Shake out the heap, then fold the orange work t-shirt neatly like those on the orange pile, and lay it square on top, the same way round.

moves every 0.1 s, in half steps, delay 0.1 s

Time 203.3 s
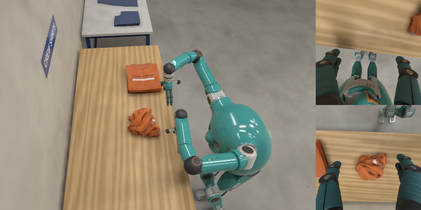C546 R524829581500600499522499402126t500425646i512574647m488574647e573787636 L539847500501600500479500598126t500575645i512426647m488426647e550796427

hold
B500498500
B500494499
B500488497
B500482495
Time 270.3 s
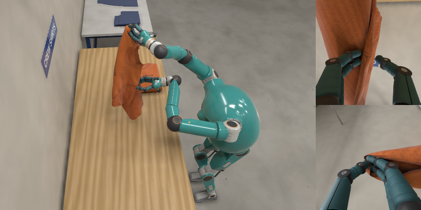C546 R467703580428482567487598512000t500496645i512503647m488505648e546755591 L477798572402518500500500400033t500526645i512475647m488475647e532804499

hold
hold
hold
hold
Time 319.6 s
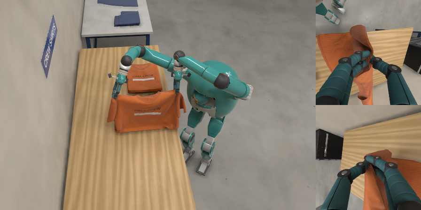C546 R442812558470577444472549583000t500496645i512502647m488504647e474795660 L538812572499595469502469405000t500507645i512496647m488498647e597763545

R505542471522508505500 L502542471519496502500
R504540472521508506500 L504540472519496502500
R505540474521506506500 L505540474520496501500
R505540474521506506500 L505542474518496499500
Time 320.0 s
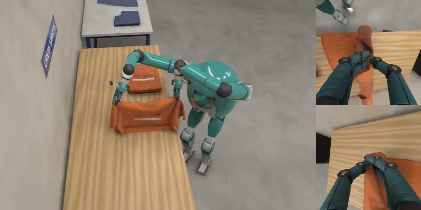C546 R442821553464583459476535591000t500496645i512502647m488504647e472798648 L539821567499598483505483402000t500507645i512496647m488498647e599769534

R505540471522508505500 L504542472517494501500
R505540471520508503500 L504542472519494502500
R504540472519508505500 L504542472519496502500
R504540472521508506500i500478487 L504542472519496502500
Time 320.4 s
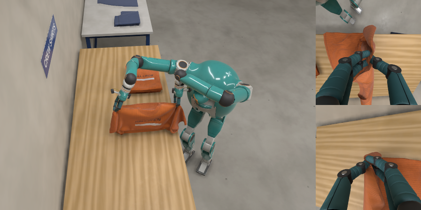C546 R443830547460588474480520596000t500496645i512502647m488504647e471800635 L540830561499600497509497400000t500507645i512496647m488498646e603777524

R505540474521508506500 L504540472519496502500
R507540472521508506500 L505540471520496501500
R504542472521508506500e514508440 L505542474518496499500
R504542472522506505500e518506438 L505542474517496501500
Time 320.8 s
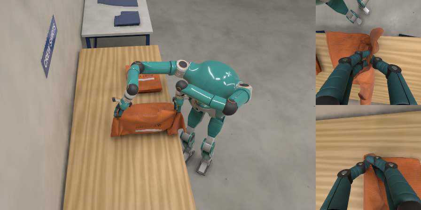C546 R444839541455589490486504599000t500496646i512502647m488504647e472803622 L541839556498599511512511401000t500507645i512496647m488498646e607786516

R504536475519506505500 L504540475516494502500
R504522482512504504500 L502524484512496502500
hold
hold
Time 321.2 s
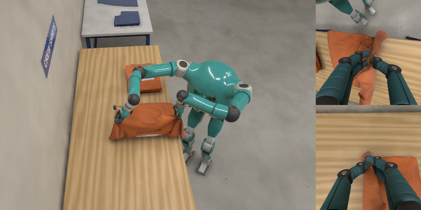C546 R445846537452588502489492599000t500496646i512502647m488504647e476805610 L541846551497598521515521403000t500507645i512496647m488498646e612794510

hold
hold
hold
hold
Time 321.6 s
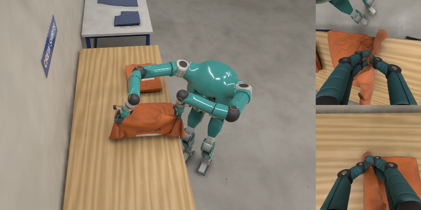C546 R445846537452588502489492599000t500496646i512502647m488504647e476805610 L541846552497598521515521403000t500507645i512496647m488498646e612794510

R498502499
hold
hold
hold
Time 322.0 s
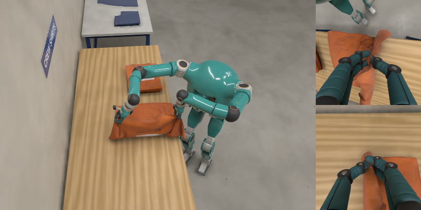C546 R444846537452588502489492599000t500496646i512502647m488504647e476805610 L541846552497598521515521403000t500507645i512496647m488498646e612794510

hold
B503503500
B510508500
B517515500
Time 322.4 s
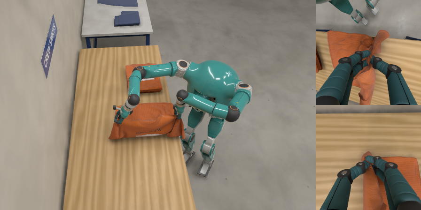C546 R445846537452588501489492599000t500496646i512502647m488504647e476805610 L541846551497598520515521403000t500507645i512496647m488498646e612794510

B524521500
B530526500
B535530500
B539533500
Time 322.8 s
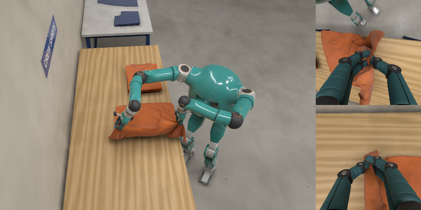C546 R447846522452588502489492599000t500496646i512502647m488504647e478805597 L544846537497598520515521403000t500507645i512496647m488498646e614794497

B541534500
B541535500
B540534500
B538532500
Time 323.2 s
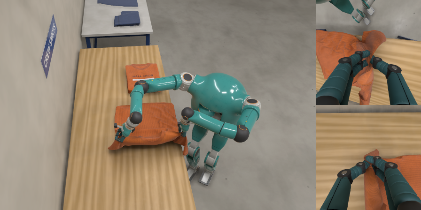C546 R450846499452588502489492599000t500496646i512502647m488504647e481805575 L547846513497598521515521403000t500507645i512496647m488498646e617794475

B534529500
B529526500
B524521500
B517515500
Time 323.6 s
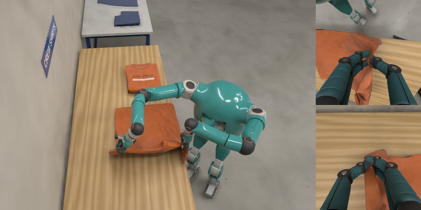C546 R453846479452588502489492599000t500496646i512502647m488504647e484805552 L550846493497598521515521403000t500507645i512496647m488498646e620794452

B510508500
hold
hold
hold
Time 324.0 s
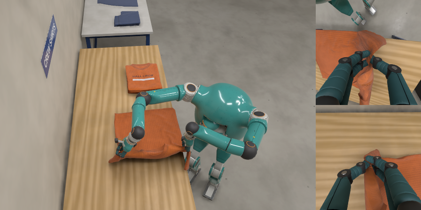C546 R454846475452588502489492599000t500496646i512502647m488504647e485805549 L550846490497598521515521403000t500507645i512496647m488498646e621794449

hold
hold
hold
hold
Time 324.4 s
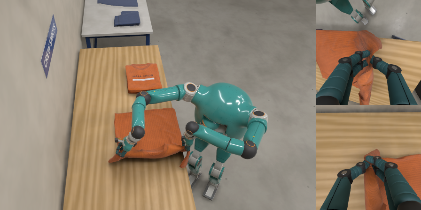C546 R454846476452588502489492599000t500496646i512502647m488504647e485805549 L550846490497598521515521403000t500507645i512496647m488498646e621794449

hold
hold
hold
hold
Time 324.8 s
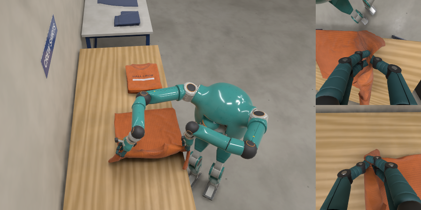C546 R454846476452588502489492599000t500496646i512502647m488504647e485805549 L550846490497598521515521403000t500507645i512496647m488498646e621794449

hold
hold
hold
hold
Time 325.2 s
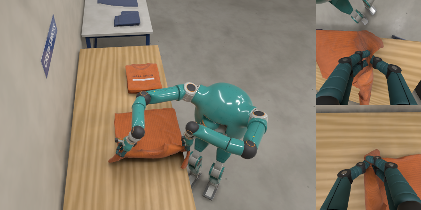C546 R454846476452588502489492599000t500496646i512502647m488504647e485805549 L550846490497598521515521403000t500507645i512496647m488498646e621794449

hold
hold
hold
hold
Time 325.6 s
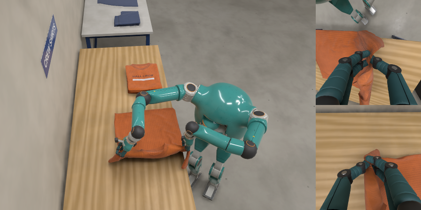C546 R454846476452588502489492599000t500496646i512502647m488504647e485805549 L550846490497598521515521403000t500507645i512496647m488498646e621794449

hold
hold
hold
hold
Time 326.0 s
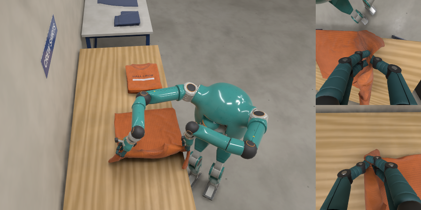C546 R454846476452588502489492599000t500496646i512502647m488504647e485805549 L550846490497598521515521403000t500507645i512496647m488498646e621794449

hold
hold
hold
hold
hold
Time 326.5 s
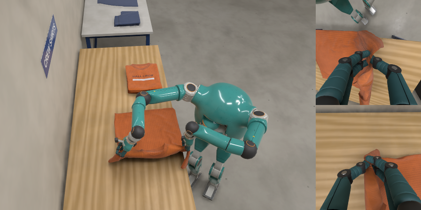C546 R454846476452588502489492599000t500496646i512502647m488504647e485805549 L550846490497598521515521403000t500507645i512496647m488498646e621794449

hold
hold
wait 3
R501494506494498501500 L499494507494500498500
R498486512488496498500 L498486512485500496500
